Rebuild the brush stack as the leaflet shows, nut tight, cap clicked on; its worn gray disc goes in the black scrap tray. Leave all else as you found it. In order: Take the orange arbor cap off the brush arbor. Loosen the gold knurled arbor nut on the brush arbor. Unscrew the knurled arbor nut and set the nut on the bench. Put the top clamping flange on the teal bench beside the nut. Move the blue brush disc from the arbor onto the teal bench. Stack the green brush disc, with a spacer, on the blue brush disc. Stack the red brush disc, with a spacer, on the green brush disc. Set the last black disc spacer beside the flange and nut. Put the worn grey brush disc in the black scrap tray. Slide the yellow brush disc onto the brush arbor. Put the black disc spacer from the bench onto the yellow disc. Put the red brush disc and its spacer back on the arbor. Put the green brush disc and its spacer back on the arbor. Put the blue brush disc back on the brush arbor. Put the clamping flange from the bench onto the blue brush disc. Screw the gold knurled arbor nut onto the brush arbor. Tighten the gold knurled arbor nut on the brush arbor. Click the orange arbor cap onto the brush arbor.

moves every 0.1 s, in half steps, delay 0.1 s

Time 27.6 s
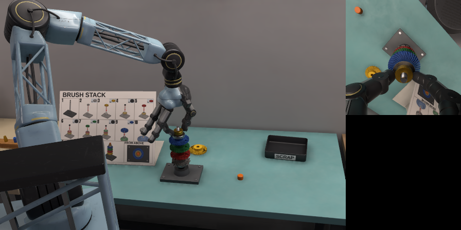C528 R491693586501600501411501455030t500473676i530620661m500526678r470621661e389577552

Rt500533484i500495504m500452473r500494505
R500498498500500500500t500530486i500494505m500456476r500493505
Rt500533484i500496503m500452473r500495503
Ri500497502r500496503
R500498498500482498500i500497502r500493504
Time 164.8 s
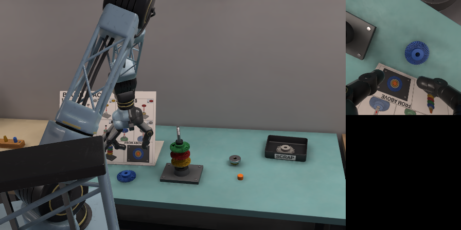C528 R443716594500600501402500480055t500455672i530625657m500533660r470625657e470560522

R463556469t500507495m500498500
R475552481t500496504m500500501
R489546494t500497501m500500501
R496532499t500502497m500501500
R500520500t500502498m500498499
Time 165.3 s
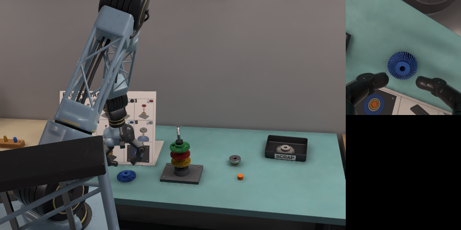C528 R435729588500600500402500480047t500461663i530625657m500532661r470625657e465563530

R500510500t500505498i500495504m500492497r500496503
Rt500501498i500500501m500501500r500499500
Rt500501498r500501499
Rt500501499m500504501
hold
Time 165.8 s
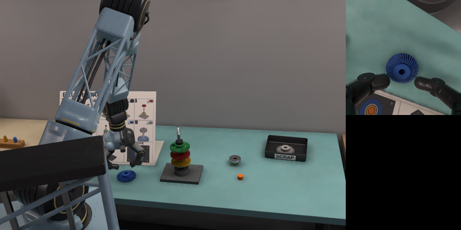C528 R435732588500600500402500480042t500465658i530623658m500530660r470623658e465565532

R500506500
R502520500
R502534502
R500532502
R498524502t500504500m500498500
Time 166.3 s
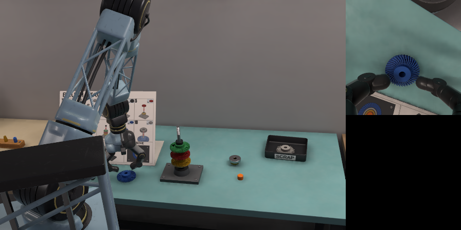C528 R435735588499600500402500480042t500466658i530624657m500531660r470625657e465567535

R500514500t500507500m500495500
R502508500
Rm500495500
Rt500503500m500495500
Rm500495500
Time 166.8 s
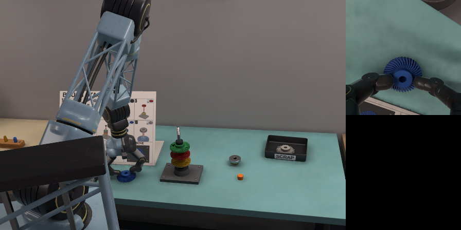C528 R435739588499600500402499480031t500472658i530624657m500527660r470625657e464570538

R500500500t500503499m500495500
Rt500500499m500498499r500499501
Rt500501498i500496503m500495498r500495504
Ri500494505r500493506
Rt500504498i500493505m500494498r500492506
Rt500505498i500494505m500494498r500492506
